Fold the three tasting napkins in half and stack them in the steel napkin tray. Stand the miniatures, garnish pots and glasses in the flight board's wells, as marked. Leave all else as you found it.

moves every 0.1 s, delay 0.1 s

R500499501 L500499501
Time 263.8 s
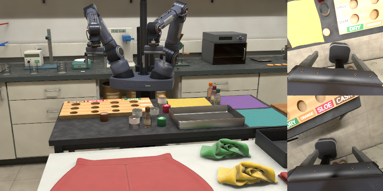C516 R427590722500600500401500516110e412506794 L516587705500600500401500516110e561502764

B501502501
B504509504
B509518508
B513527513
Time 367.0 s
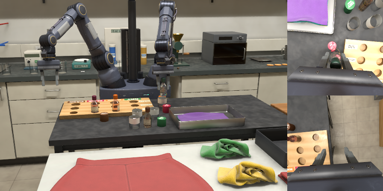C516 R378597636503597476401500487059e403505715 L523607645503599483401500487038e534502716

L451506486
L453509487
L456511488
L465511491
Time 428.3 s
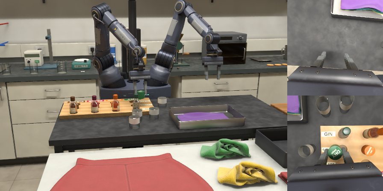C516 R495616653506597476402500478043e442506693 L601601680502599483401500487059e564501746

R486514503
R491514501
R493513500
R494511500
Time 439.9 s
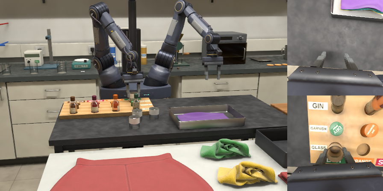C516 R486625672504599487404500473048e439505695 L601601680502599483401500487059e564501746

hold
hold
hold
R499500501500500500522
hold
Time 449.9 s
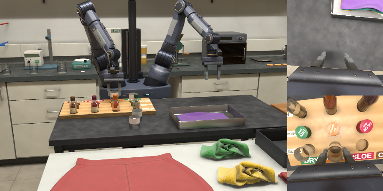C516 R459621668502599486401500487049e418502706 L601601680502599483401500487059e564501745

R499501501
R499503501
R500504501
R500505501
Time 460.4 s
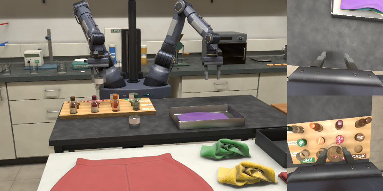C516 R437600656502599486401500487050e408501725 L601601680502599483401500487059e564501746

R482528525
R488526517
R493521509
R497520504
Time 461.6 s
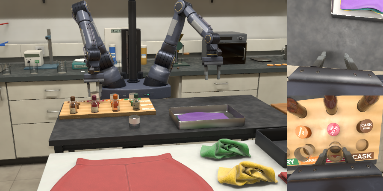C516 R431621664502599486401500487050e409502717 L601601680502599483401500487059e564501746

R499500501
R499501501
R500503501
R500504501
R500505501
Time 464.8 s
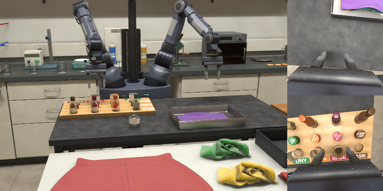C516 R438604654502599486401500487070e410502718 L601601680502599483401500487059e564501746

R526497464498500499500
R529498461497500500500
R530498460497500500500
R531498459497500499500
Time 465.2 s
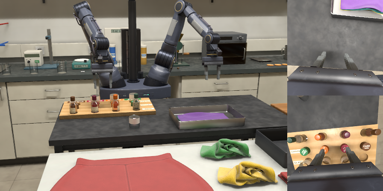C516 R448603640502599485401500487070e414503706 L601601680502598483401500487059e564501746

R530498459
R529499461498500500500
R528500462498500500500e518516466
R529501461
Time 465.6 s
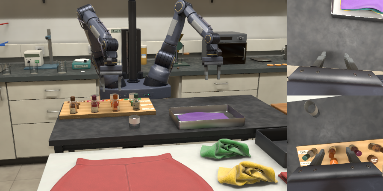C516 R463602620502598482401500487070e424510687 L601601680502598483401500487059e564501746

R528504460
R530507459
R529509460
R528511462
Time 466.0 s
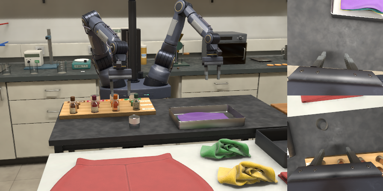C516 R476605602502598482401500487070e435521672 L601601680502598483401500487059e564501746

R525513466
R521514469
R515514475
R511516481
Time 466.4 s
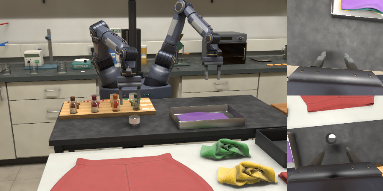C516 R486611588502598482401500487070e446534662 L601601680502598483401500487059e564501746

R507518487
R504520491
R502520495
R500518498
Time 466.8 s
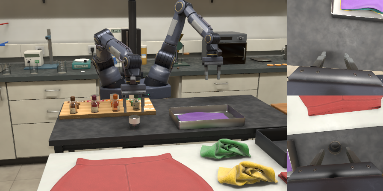C516 R489618583502598482401500487070e449540659 L601601680502599483401500487059e564501746

R499517500
R499516501
R499512501
R499508501
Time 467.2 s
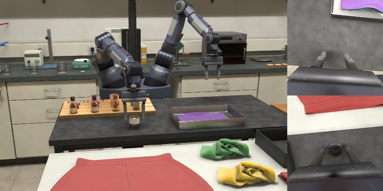C516 R490626582502598481401500487070e450544657 L601601680502599483401500487059e564501746

hold
R499501501
hold
hold
R499499501500500500497
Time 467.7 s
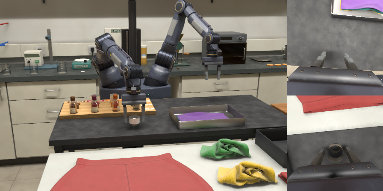C516 R490628582502598481401500487070e450545657 L601601680502599483401500487059e564501746

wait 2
R499499501
hold
R499499501500500500497
hold
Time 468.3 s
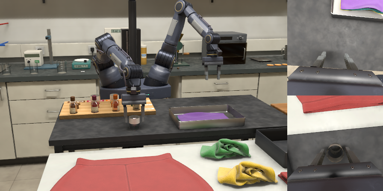C516 R489628582502598481401500487064e450545657 L601601680502599483401500487059e564501746

R499499501500500500497
hold
R499499501500500500497
hold
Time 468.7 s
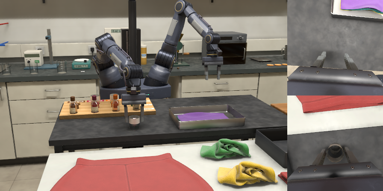C516 R489628582502598481401500487058e450545657 L601601680502599483401500487059e564501746

R499499501500500499497
hold
R499499501500500500497
hold
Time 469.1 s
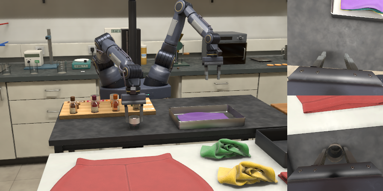C516 R489628582503598481401500487052e450545657 L601601680502599483401500487059e564501746

R499500501499500500497
hold
R499499501500500500497
hold
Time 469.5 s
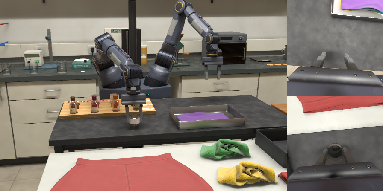C516 R489628582502598481401500487048e450544657 L601601680502599483401500487059e564501746

hold
hold
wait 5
R498491502
R497482503
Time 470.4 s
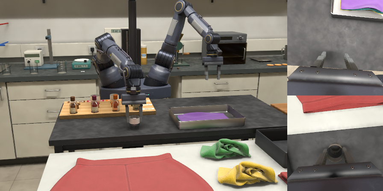C516 R489628582502598481401500487048e450544657 L601601680502599483401500487059e564501746

R496475504
R495473506
R493472508
R491472510
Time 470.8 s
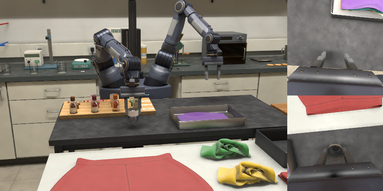C516 R487616584503598481401500487048e447537660 L601601680502599483401500487059e564501746

R485472515
R479471519
R473471524
R468471528e469472524
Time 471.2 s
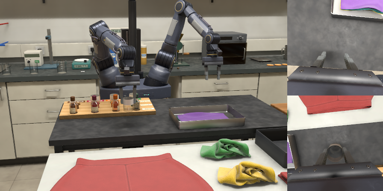C516 R479604591503598481401500487048e439526668 L601601680502599483401500487059e564501746

R465474531e467473527
R464479531
R464485531
R464490531
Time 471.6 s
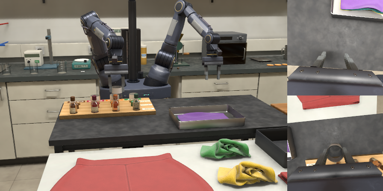C516 R465595604503598481401500487048e426514681 L601601680502599483401500487059e564501746

R464495531
R464498531
R462500533
R462500533
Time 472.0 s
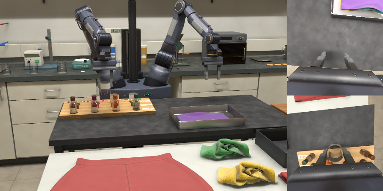C516 R449594618503598481401500487048e416508695 L601601680502599483401500487059e564501746

R461499533
R462499533
R462499534
R464500533
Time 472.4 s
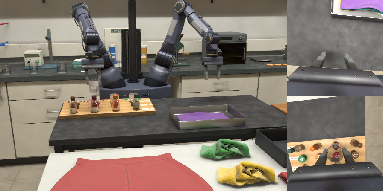C516 R433595632503598481401500487048e409504711 L601601680502599483401500487059e564501746

R466500531
R468500530
R470502529
R472507529
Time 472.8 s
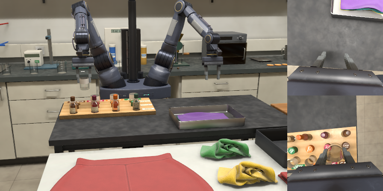C516 R419595644503598481401500487048e408502724 L601601680502599483401500487059e564501746

R473514530
R473521530
R476525526
R481526522
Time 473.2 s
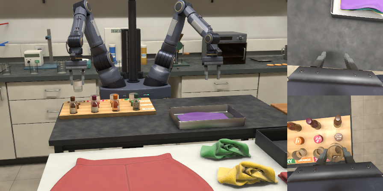C516 R408604656503598481401500487048e408501731 L601601680502599483401500487059e564501746

R487524516
R493521509
R497519504
R499518502
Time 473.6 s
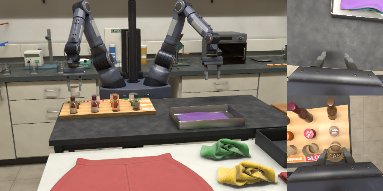C516 R404614660503598481401500487048e408501727 L601601680502599483401500487059e564501746

R499517501
R499515501
R500511501
R500506501
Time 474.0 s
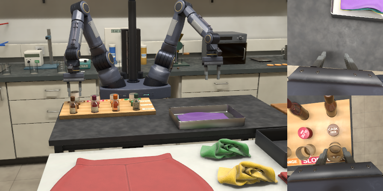C516 R404620660503598481401500487048e406502721 L601601680502599483401500487059e564501746

R500502501
hold
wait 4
R501500501
hold
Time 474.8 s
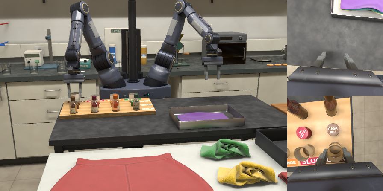C516 R404621660502598481401500487048e406503721 L601601680502599483401500487059e564501746

hold
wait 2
R500501500
R500503500
R499504501
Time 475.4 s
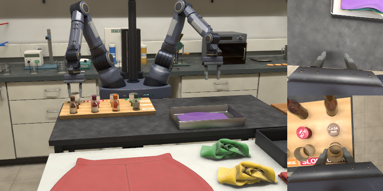C516 R404622660503598481401500487048e406503720 L601601680502599483401500487059e564501746

R499504501
R500505501
R500505501
R500504501
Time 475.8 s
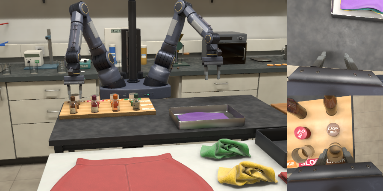C516 R404624660503598481401500487048e406503718 L601601680502599483401500487059e564501746

R500503501
R500502501
hold
hold
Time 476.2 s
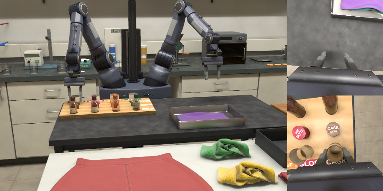C516 R404625660503598481401500487048e405504716 L601601680502599483401500487059e564501746

hold
R500500501500500500522
hold
hold
hold
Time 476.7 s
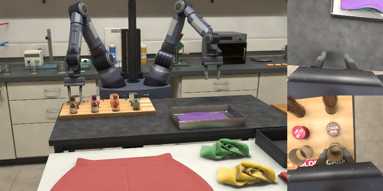C516 R404626660502598481401500487055e405504716 L601601680502599483401500487059e564501746

hold
hold
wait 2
R499492501
R499485501
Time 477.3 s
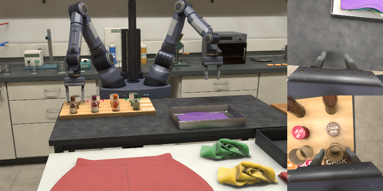C516 R404625660503598481401500487070e405503717 L601601680502599483401500487059e564501746

R500480501
R500477501500500500504
R498474502
R494472503500500500518
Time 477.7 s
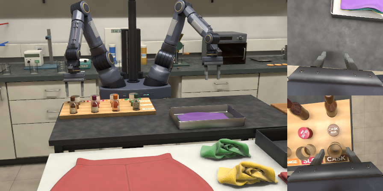C516 R404616660502598481401500487070e407502726 L601601680502599483401500487059e564501746

R488468505
R483464508500500500516
R480465509
R480469509500500500508
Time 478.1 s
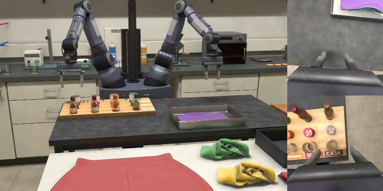C516 R399602663502598481401500487103e410501739 L601601680502599483401500487059e564501746

R483475507
R488483505
R494492503
hold
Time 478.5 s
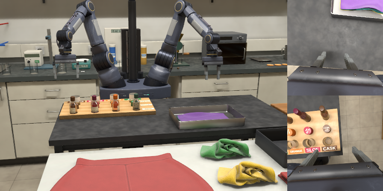C516 R392593665502598481401500487110e412501743 L601601680502599483401500487059e564501746

hold
hold
hold
hold
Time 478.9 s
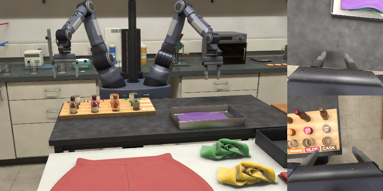C516 R392593665502598481401500487110e412501743 L601601680502599483401500487059e564501746

hold
hold
hold
hold
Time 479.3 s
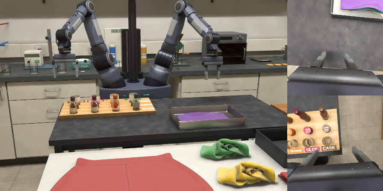C516 R392593665502598481401500487110e412501743 L601601680502599483401500487059e564501746

done
